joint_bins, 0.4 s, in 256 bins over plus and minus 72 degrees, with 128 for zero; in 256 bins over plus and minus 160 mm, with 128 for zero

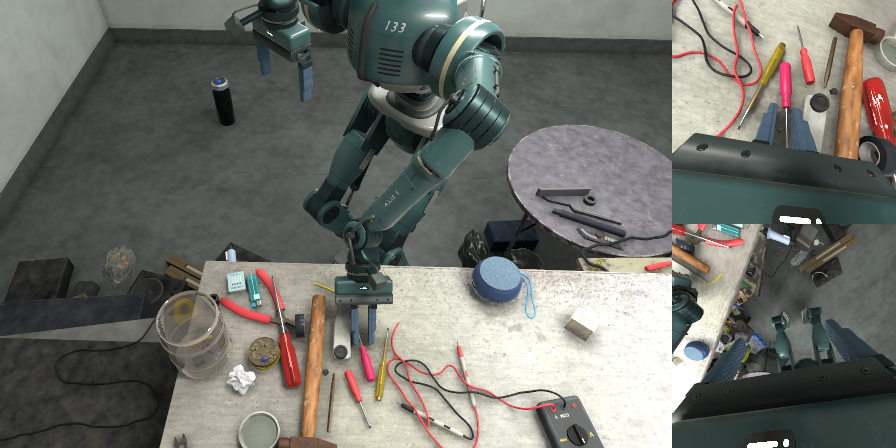R joints 129 4 -97 73 -52 97 -111, 414 40 1159, 0 0 -100, 0 -100 0, 110. L joints -67 147 19 94 54 -49 133, 556 418 820, 46 52 -72, 75 -66 1, 20. Torso joints 348. Camera 898 690 1699, -44 -46 -77, -73 69 1

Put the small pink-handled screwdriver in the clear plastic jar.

128 128 128 128 128 128 128 255 128 128 128 128 128 128 128 46 123
